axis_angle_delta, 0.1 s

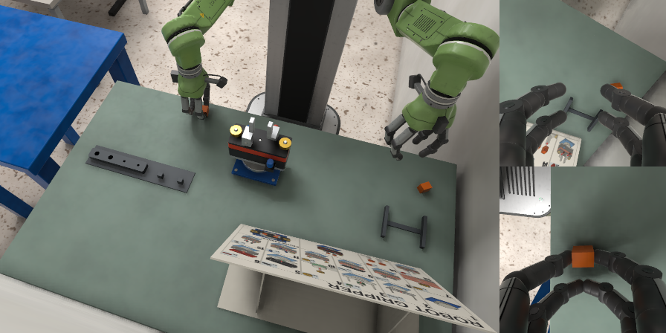R 387 -216 821, 0 0 -100, 99 13 0, 17, tips 19 -16 146, 18 17 146, -18 6 142, -18 -5 142. L 439 322 945, 10 3 -99, -42 91 -1, 38, tips 18 27 146, 18 -27 146, -18 -27 147, -18 27 147. Base. Camera 933 111 1603, -46 -15 -88, -30 95 -1

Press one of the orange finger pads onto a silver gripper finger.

right position: 0.0 0.0 0.0; gripper: 0.2; thumb: 0.0 1.7 -0.7; index: 0.0 -2.5 -1.1; middle: 0.0 -1.3 -0.6; ring: 0.0 1.3 -0.7
left position: 0.4 5.0 -4.0; rotation: -0.10 0.58 0.81 4.9; gripper: 3.8; thumb: 0.0 -0.1 0.0; index: 0.0 -0.1 0.0; middle: 0.0 0.0 0.0; ring: 0.0 0.0 0.0
base: 0.0 0.0 0.0
